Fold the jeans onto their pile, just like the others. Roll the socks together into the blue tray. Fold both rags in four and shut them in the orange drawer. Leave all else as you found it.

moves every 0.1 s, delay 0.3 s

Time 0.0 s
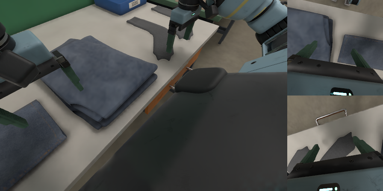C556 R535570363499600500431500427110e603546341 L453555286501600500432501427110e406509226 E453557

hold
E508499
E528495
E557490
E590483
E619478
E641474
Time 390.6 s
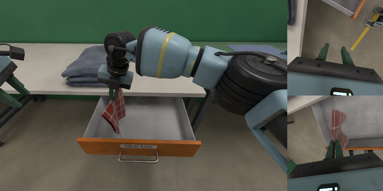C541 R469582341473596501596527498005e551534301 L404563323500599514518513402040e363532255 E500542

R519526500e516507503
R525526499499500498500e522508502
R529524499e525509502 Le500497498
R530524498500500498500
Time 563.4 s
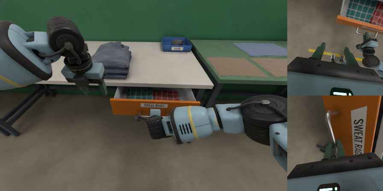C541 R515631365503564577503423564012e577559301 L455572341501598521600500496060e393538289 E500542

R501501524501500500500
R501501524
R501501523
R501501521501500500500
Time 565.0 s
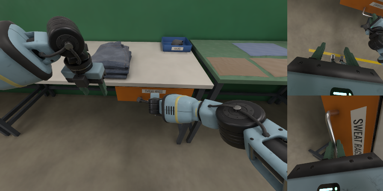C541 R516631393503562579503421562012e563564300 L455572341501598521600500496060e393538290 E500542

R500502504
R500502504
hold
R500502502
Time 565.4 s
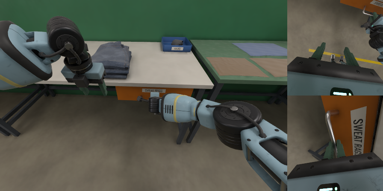C541 R516631395503562579503421562012e561564300 L455572341501598521600500496060e393538290 E500542

hold
hold
R500502503
R500502504
R500502506
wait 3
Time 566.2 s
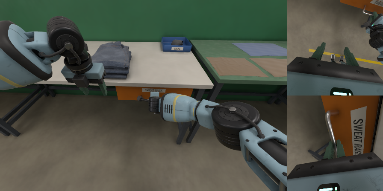C541 R516631396503562579503421562012e560565300 L455572341501598521600500496060e393539290 E500542

R500502505500500500514
R500502503500500500524
R500502502
R499500498
hold
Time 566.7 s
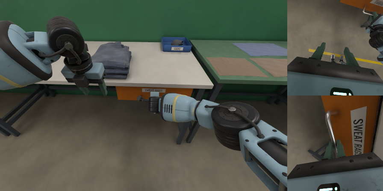C541 R516631396503562579503421562022e560565300 L455572341501598521600500496060e393539290 E500542

R500498499
R500496495
R499492490
R500489487e514486504
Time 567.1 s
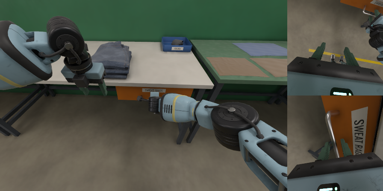C541 R516631396503562579503421562036e560565300 L455572341501598520600500496060e393538289 E500542

R499489485e514485503
R500487484
R500486482500500500504
R503484480498500500500
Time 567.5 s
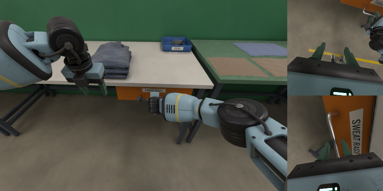C541 R516627391503562579503421561036e566559301 L455572341501598520600500496060e393538289 E500542

R506483478496501501503
R511480475495501501500
R515479472495501501504
R519476471495501501500
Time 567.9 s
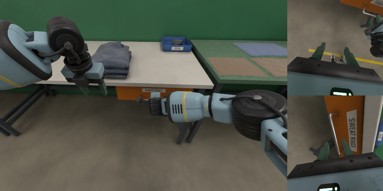C541 R516621383503563578503422563043e575553302 L455572341501598520600500496060e393538289 E500542

R521476471495501501503e531476493
R523477473495501501500e530475491
R523478474495501501505e530479489
R522479476494501501500
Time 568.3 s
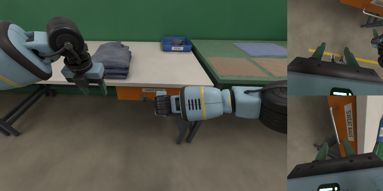C541 R523612371503568573505427568050e588543299 L455572341501598520600500496060e393538289 E500542

R522480478494500501505
R523481479494500500500
R524481479494501500505
R525481480494501501500
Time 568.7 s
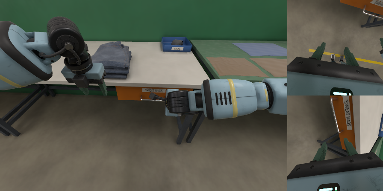C541 R533603360502573568507432573060e601535294 L455572341501598520600500496060e393539289 E500542

R526481481494501501505
R527481482494501501500e525486479
R527482482494501501505e523485478
R528482483494501501500e525491476
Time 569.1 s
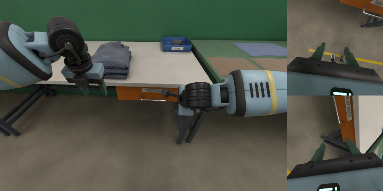C541 R544594351502579562508438578070e612530287 L455572341501598520600500496060e393539289 E500542

R529482483494501500505e525495475
R531482485495500500500e524494473
R530485486495500501500
R519490492
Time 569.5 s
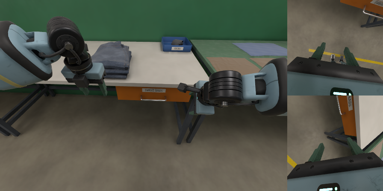C541 R556586343502583555509445583080e623526276 L455572341501598520600500496060e393539289 E500542

R506497497498501500500
hold
hold
hold
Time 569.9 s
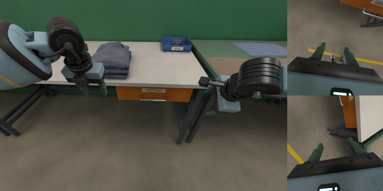C541 R565581338501586550510450586080e629525269 L455572341501598521600500496060e393539289 E500542

hold
hold
hold
hold
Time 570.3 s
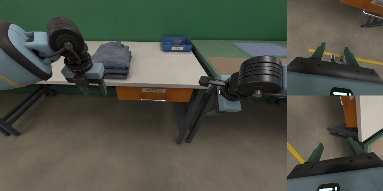C541 R565581338502587550510450586080e629524269 L455572341501598520600500496060e393538289 E500542

hold
hold
hold
hold
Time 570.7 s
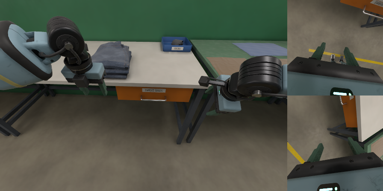C541 R565581338502587550510450586080e629524269 L455572341501598520600500496060e393538289 E500542

hold
hold
hold
hold
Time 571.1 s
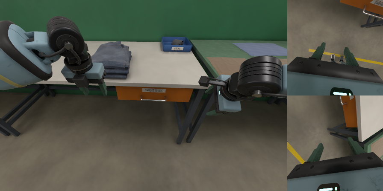C541 R565581338502587550510450586080e629524269 L455572341501598520600500496060e393538289 E500542

done
